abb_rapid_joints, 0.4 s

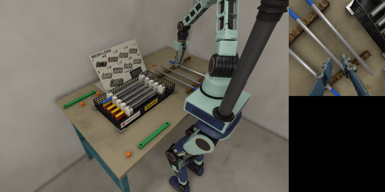R joints 52 33 25 111 -20 41 11, 421 -236 138, 0 0 -100, 44 90 0, 28. Torso joints 398. Base. Camera -180 715 752, 55 -52 -65, -70 -71 -1
MoveAbsJ [51.5,32.5,25.2,110.6,-20.0,41.4,11.2], vmax, fine, tool0;
g_MoveTo 27.5;
Set_torso [398.3];
Set_base [0.0,0.0,0.0];

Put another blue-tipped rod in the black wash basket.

MoveAbsJ [62.7,37.9,26.6,101.8,-22.7,45.8,-13.4], vmax, fine, tool0;
Set_base [0.0,0.1,0.0];
